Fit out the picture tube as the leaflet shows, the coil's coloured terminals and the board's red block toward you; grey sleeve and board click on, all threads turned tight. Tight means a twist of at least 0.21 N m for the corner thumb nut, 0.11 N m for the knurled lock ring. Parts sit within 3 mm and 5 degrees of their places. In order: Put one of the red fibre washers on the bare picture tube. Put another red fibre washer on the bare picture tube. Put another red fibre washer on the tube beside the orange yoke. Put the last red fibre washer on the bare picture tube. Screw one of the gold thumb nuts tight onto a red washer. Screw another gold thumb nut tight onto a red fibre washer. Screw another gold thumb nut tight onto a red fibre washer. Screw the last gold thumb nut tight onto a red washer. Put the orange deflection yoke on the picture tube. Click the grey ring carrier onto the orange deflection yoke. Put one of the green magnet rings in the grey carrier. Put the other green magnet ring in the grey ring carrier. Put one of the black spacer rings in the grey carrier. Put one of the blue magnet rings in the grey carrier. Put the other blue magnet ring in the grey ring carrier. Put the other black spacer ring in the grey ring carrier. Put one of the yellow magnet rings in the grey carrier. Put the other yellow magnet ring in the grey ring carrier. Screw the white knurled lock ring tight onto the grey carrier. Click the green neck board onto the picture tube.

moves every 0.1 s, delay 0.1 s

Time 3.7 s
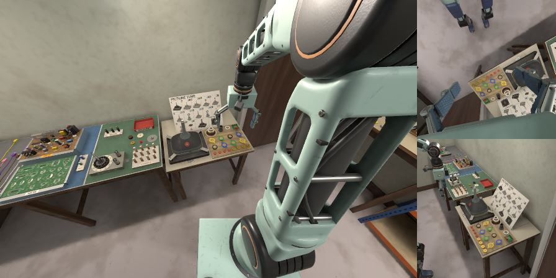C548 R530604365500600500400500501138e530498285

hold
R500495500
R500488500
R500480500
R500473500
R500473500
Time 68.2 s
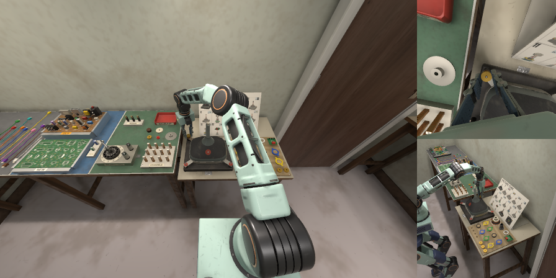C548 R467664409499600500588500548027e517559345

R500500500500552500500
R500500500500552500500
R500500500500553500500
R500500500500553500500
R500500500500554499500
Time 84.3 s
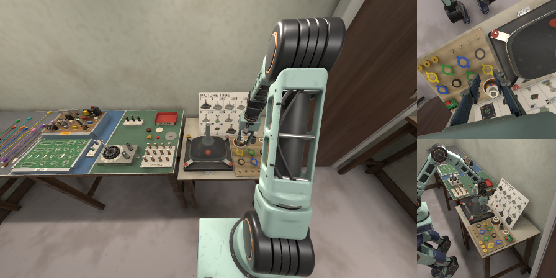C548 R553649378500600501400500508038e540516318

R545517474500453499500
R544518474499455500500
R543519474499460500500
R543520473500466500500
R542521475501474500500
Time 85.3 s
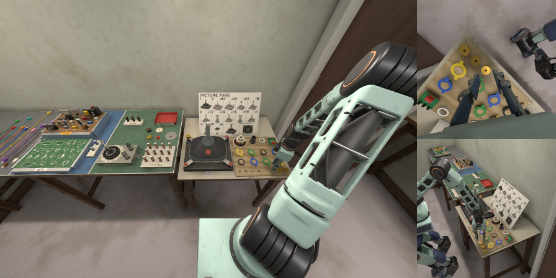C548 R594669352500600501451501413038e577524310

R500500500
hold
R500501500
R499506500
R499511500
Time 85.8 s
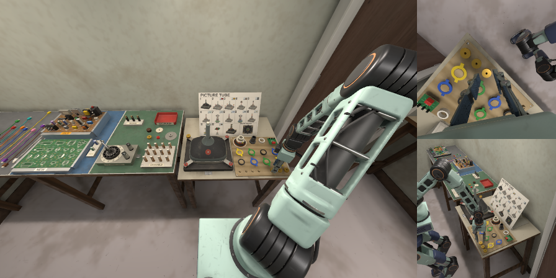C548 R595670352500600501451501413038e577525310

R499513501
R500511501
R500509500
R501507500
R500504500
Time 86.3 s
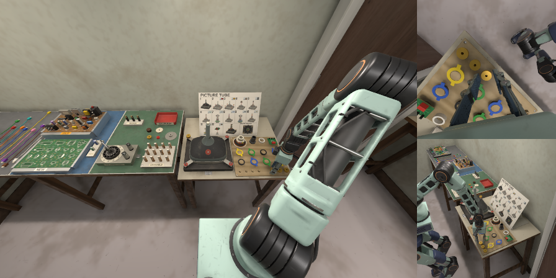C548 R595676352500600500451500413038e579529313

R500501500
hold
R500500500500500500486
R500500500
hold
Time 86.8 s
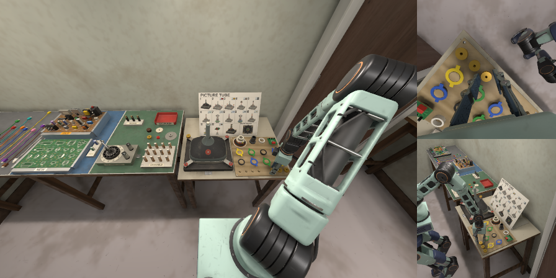C548 R595677352500600501451501413035e579529314

hold
hold
R500500500500500500496
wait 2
R500494500
R500488500
R499480500
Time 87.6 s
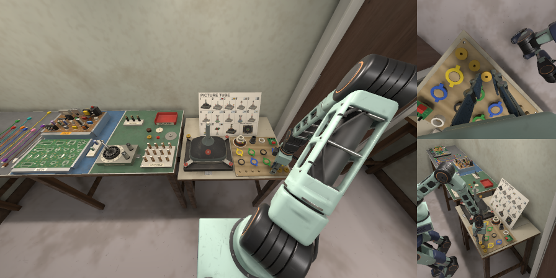C548 R595676352500600501451500413027e579529313

R495473500500499500500
R484467500500494500500
R472465501500488500500
R463468501499480500500
R457473501499472500500
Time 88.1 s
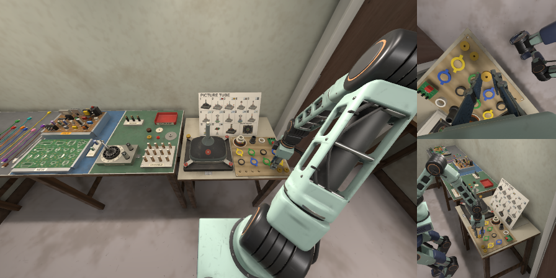C548 R588661352501600501459502409027e572517306

R454478501499465501500
R452482502500461501500
R452485502500459501500
R451488501500459501500
R450490501500459501500
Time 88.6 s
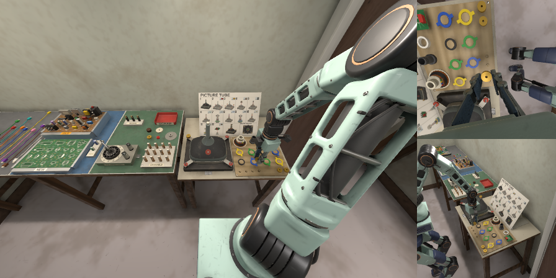C548 R563649353501600501525501403027e561509299

R450491502500459500500
R449492501500459500500
R449494501500458501500
R449495502499458501500
R449496502499459501500
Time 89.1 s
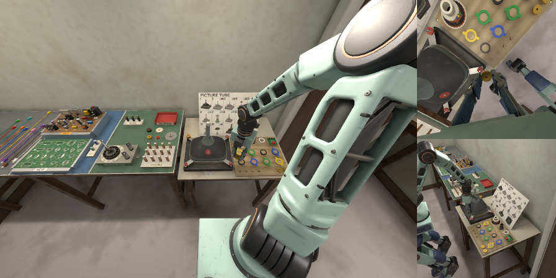C548 R535644354500600501586500450027e555507300

R448498502500459501500
R449500501500459501500
R449501502500459501500
R450502502500459501500
R449504501500459501500
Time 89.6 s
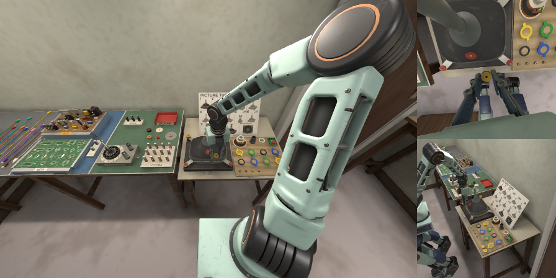C548 R507643355500600500596500526027e552512310

R450506501501461500500
R449509501501464501500
R451513501500470501500
R456518502500478501500
R462523501500485500500
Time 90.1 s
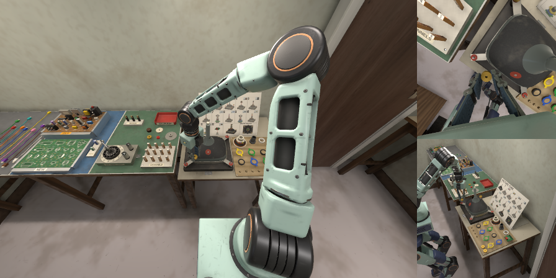C548 R479648356499600500556500583027e542524326

R474523500501492501500
R487520500501497501500
R496511500
R500504501
hold
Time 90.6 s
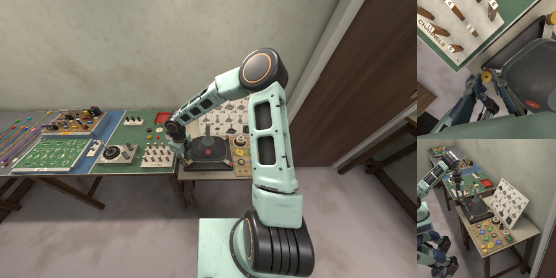C548 R467658356499600500543500590027e533533334

hold
R500501500
R500503500
R500506500
R500507500
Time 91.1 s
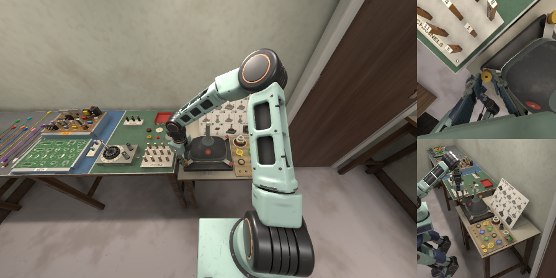C548 R467659356499600500543500590027e533534334

R500507500
R500507500
R500506500
R500505500
R500503500
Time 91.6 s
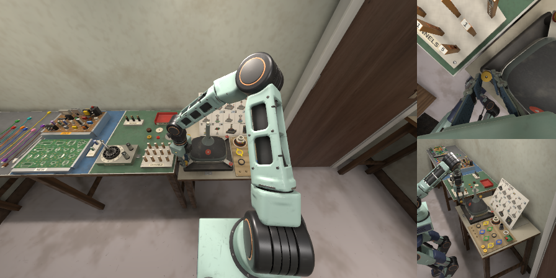C548 R467663356499600500543500590027e531536336

hold
hold
R500502500500523500500
R500502500500546500500
R500502500500554500500
R500503500500555500500
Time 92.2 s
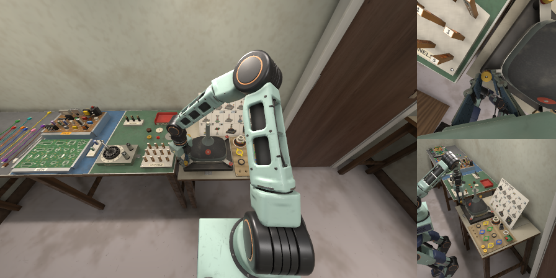C548 R467663356499600500570501571027e529534334

R500503500500555500500
R500502500499555499500
R500502500499555499500
R500502500500555499500
R500502500501555500500
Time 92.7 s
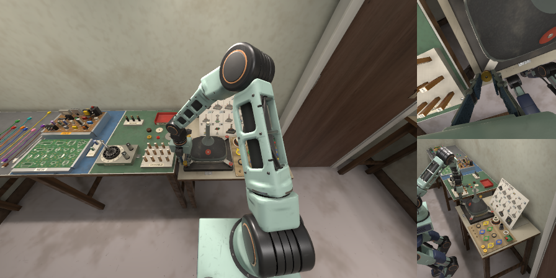C548 R467663356499600500597501477027e520528329

R500502500500555500500
R500502500500555500500
R500502500500556499500
R500502500500555499500
R501502500500554500500
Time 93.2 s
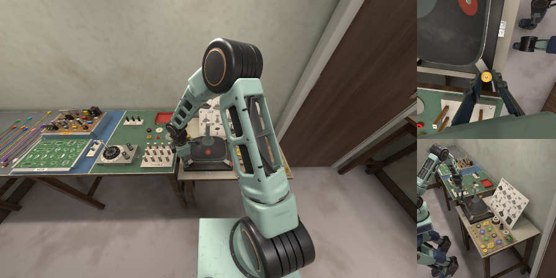C548 R467663356499600500531501405027e510524323

R501502500500555500500
R501502500500555500500
R501502499500555499500
R501502499499555499500
R501502499499555500500e479500488
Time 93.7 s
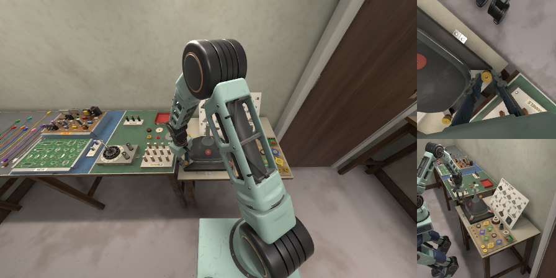C548 R467664356499600501435500424027e501522317

R501502499500555500500
R500502499500555499500
R500502499500555499500
R501502499500555499500
R501502499500555500500
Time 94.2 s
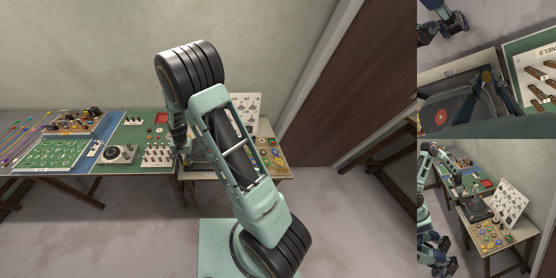C548 R467664356499600500401499516027e491523310

R501502499500555500500
R500502499500555500500
R500502499499555499500
R500502499499554499500
R500502499500555500500
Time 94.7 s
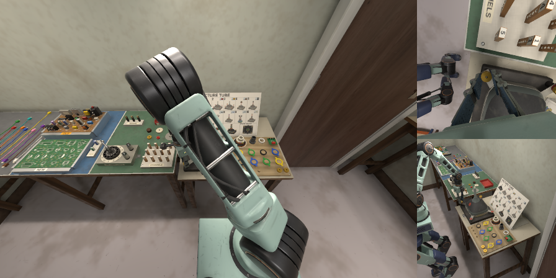C548 R467664356499600500463500593027e482525304

R500502499500556500500
R500502499500555499500
R500502499500555499500
R500502499500555499500
R500502500500551500500
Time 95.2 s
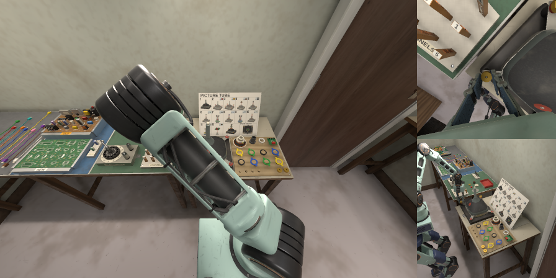C548 R467664356500600500560500580027e473529298

R500502500500532500500
hold
R500502500500502500500
hold
R500502500500500500510
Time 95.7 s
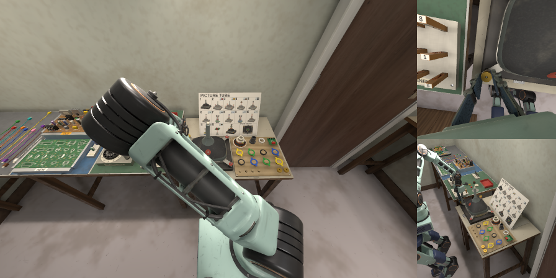C548 R467664356499600500591500542027e469532295

hold
hold
R500500499
R500500499500497500500
R500500500500479500500
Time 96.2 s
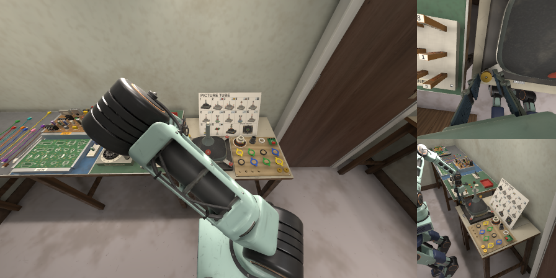C548 R467665356499600500591500542037e469532295

R500500500500459500500
R500499500500450500500
R500499500500448500500
R500500500500448500500
R500500501500448500500
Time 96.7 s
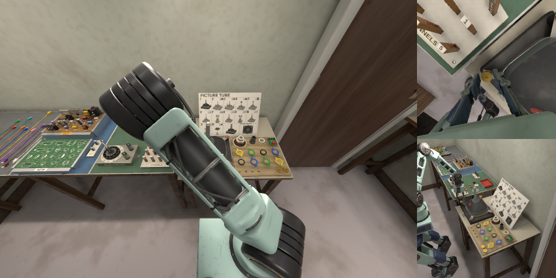C548 R467665356500600500532500595037e475528299

R500500500500449500500
R500499500500448500500
R500500500499449500500
R500500500499449500500
R500500500500448500500
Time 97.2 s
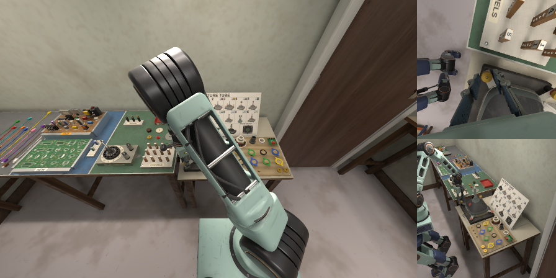C548 R467665356500600500439500579037e484525305

R500500500500449500500
R500500500500449500500
R500500500500449501500
R500499500499448500500
R500499500500449500500
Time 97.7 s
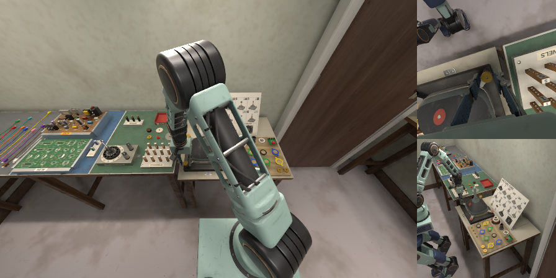C548 R467664356500600500400500493037e492523311

R500500500500449500500
R501500500500449500500
R500500500499449500500
R500500500499449500500
R500500500500449500500
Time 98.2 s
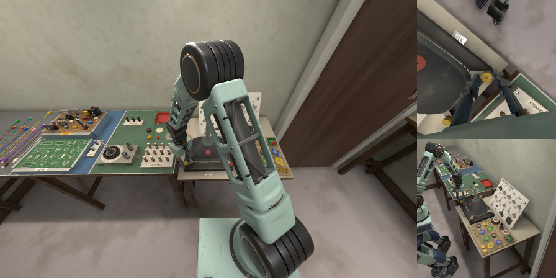C548 R467664356500600500450500413037e501523317

R500500500500449501500
R500500500500448500500
R500500500500449500500
R500500500500449500500
R500500500500450500500
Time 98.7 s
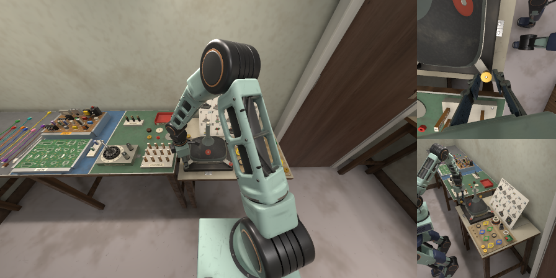C548 R467664356500600500544500410037e510525323

R500500500500449500500
R500501500500448500500
R500500500500448500500
R500500500500448500500
R500500500500449500500
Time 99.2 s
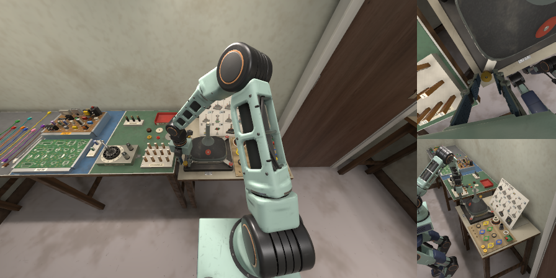C548 R467664356500600501599500487037e519528329

R500500500499453500500
R500500500499470500500
hold
hold
hold
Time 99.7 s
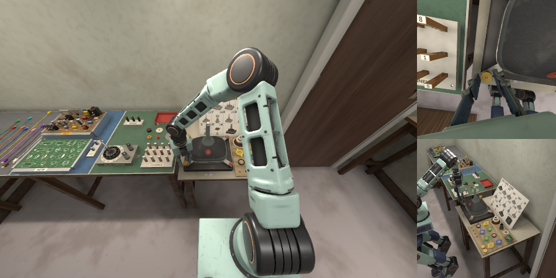C548 R467664356500600500591500542037e525532333

R500500500500500500486
hold
hold
hold
R500500500500512500500
R500500500500533500500
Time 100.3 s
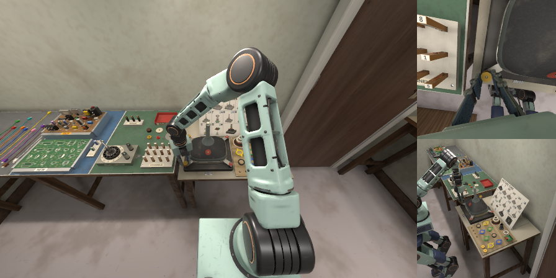C548 R467664356500600500591500542027e525532333

R500500500500547500500
R500500500500551500500
R500500500500552500500
R500500500500552499500
R500500500500552499500e479491486
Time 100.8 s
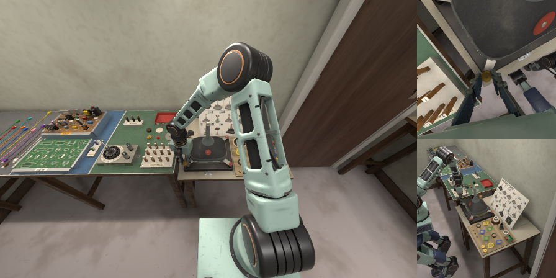C548 R467664356499600500593501462027e518528328

R500500500501551499500
R500500500501551499500
R500500500500551500500
R500500500500551500500
R500500500500551500500
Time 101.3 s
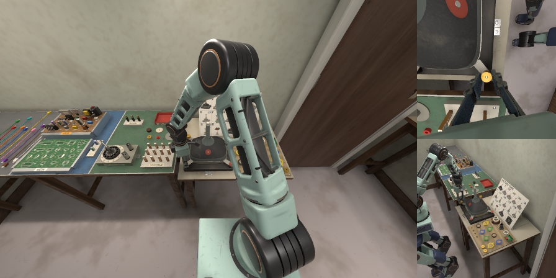C548 R467664356499600500520500402027e508524322

R500500500500552500500
R500500500500552499500
R500501500500551499500
R500501500500552500500
R501501500500551500500
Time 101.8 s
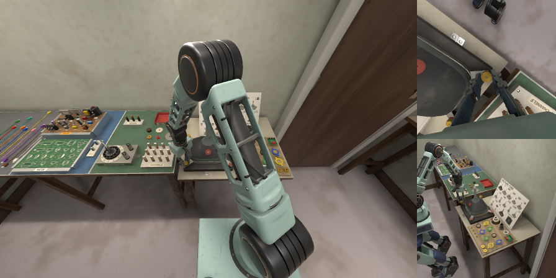C548 R467664356500600500430500429027e499523316

R500501499500551500500
R500501499500552500500
R500501499500552500500
R500501500500552499500
R501501500500551499500
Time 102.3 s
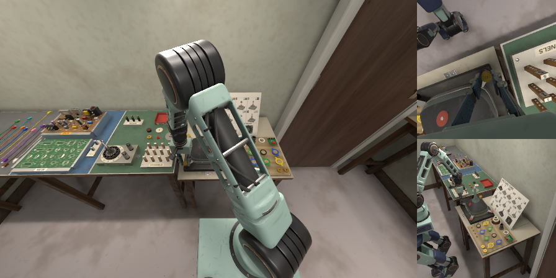C548 R467664356499600500402499519027e491523310

R501501499500551500500
R501501499500552500500
R500501499500552500500
R500501499500551499500
R501501499500551499500
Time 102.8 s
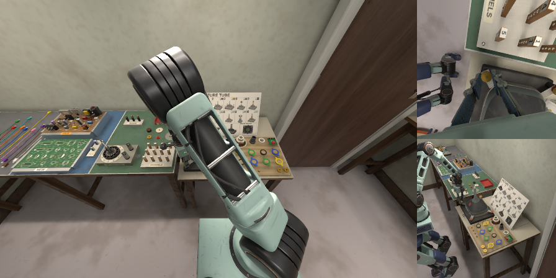C548 R467664356499600500462499592027e483525304

R501501499500551500500
R501501499500552500500
R500501499499551499500
R500501499499551499500
R501501499500552499500
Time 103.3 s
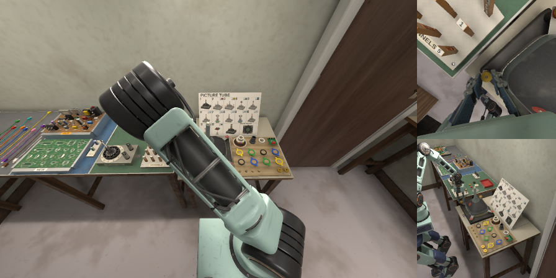C548 R467664356499600500555500584027e474528298

R501501499500540500500
R500501499500519500500
hold
hold
R500501500500499499510
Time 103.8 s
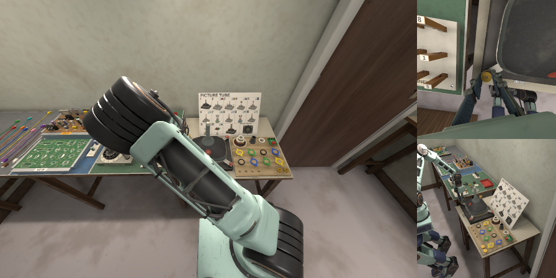C548 R467664356499600500591501541027e469531295

hold
hold
hold
R500500500500496500500
R500500500500478500500
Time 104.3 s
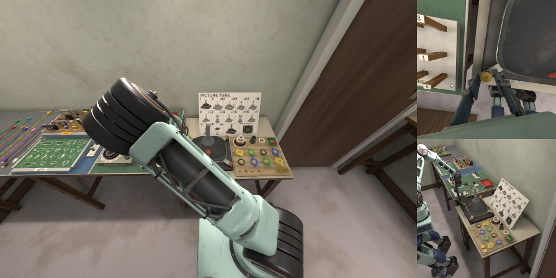C548 R467665356500600500591500541037e469532295

R501500500500459500500
R501499500500450500500
R500499500500448500500
R500500500499449500500e513494511
R500500500499449500500
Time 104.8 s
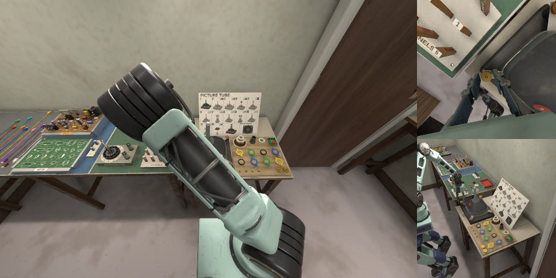C548 R467664356500600501541499591037e475528299

R499500500500448500500
R500500500500449501500
R500500500499449501500
R500500500500448500500
R500499500500448500500
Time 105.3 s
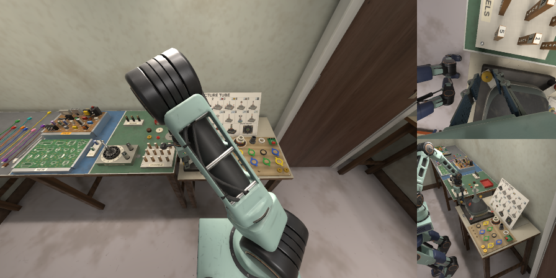C548 R467665356500600500448500585037e484525305

R500500500500449500500
R500500501500449500500
R500500500500448500500
R500500500500448500500
R500500500499448500500
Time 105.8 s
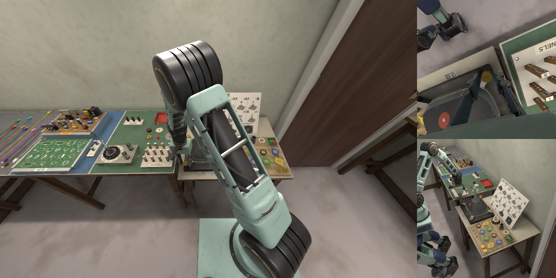C548 R467664356500600501400500503037e492523311

R500500500499449500500
R500500500500449500500
R500500499500449500500
R500500500500449500500
R500500500499449500500
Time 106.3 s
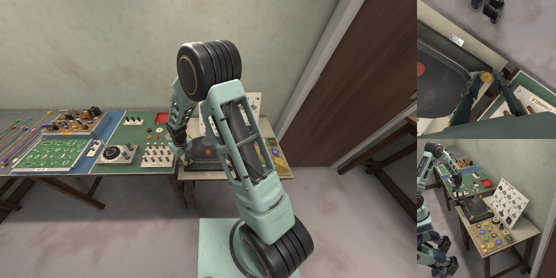C548 R467664356500600500442500419037e501523317

R500500500499450500500
R500500500500449501500
R500500500500449501500
R500500500500449500500
R500500500500448500500
